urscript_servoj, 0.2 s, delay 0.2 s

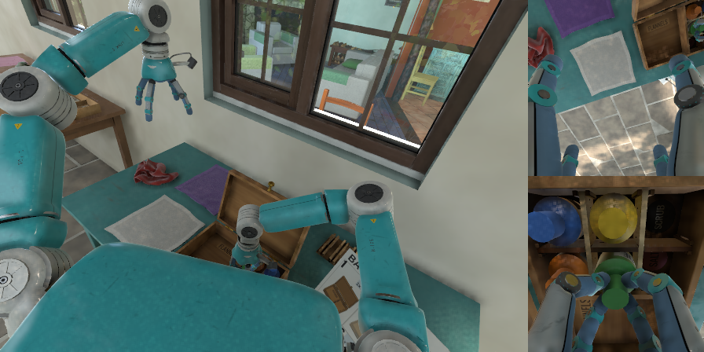R joints 95 24 -96 107 90 -67 -9, 339 -11 96, 0 1 -100, -34 94 1, 19, tips 0 -18 123, 17 0 123, 0 15 123, -16 0 123. L joints 121 55 -83 58 -65 115 -57, 500 282 506, 0 0 -100, 0 -100 0, 126, tips 0 73 123, 73 0 123, 0 -73 123, -73 0 123. Torso joints 462. Base. Camera -104 -91 811, 78 10 -61, 20 -97 10
servoj([1.6654, 0.4265, -1.6699, 1.8637, 1.5654, -1.1612, -0.1651]) # right
rq_move(217) # right
set_thumb([0.000, -0.018, 0.123]) # right
set_index([0.017, 0.000, 0.123]) # right
set_middle([0.000, 0.015, 0.123]) # right
set_ring([-0.016, 0.000, 0.123]) # right
servoj([2.1065, 0.9683, -1.4509, 1.0120, -1.1305, 2.0153, -1.0019]) # left
rq_move(0) # left
set_thumb([0.000, 0.073, 0.123]) # left
set_index([0.073, 0.000, 0.123]) # left
set_middle([0.000, -0.073, 0.123]) # left
set_ring([-0.073, 0.000, 0.123]) # left
set_torso([0.462])
set_base([0.000, 0.000, 0.0000])

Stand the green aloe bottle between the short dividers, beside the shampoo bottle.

servoj([1.6558, 0.4122, -1.6922, 1.8527, 1.5494, -1.1413, -0.1602]) # right
rq_move(247) # right
set_thumb([-0.001, -0.004, 0.115]) # right
set_index([-0.002, 0.001, 0.112]) # right
set_middle([-0.006, -0.006, 0.111]) # right
set_ring([0.001, 0.001, 0.115]) # right
servoj([2.1057, 0.9694, -1.4508, 1.0144, -1.1301, 2.0144, -1.0010]) # left
set_base([0.000, 0.000, 0.0005])
